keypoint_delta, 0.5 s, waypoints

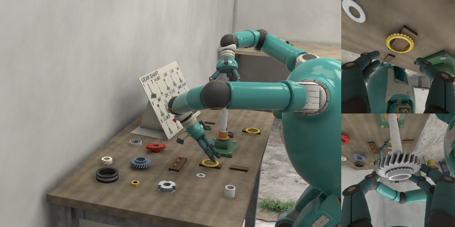R 240 501 1818, -9 70 -71, 98 -8 -21, 72, tips 0 -48 146, 12 52 146, -12 31 146. L 183 711 1651, 59 80 1, -16 11 98, 79, tips 0 49 145, 12 -47 147, -12 -48 147. Camera 766, 1 32 95, 100 -3 0

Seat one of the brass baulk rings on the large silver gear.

R500631498517505502488505507t500525496i500467497m500494499 L500500500499501504501500495t500500500i500500500m500500500
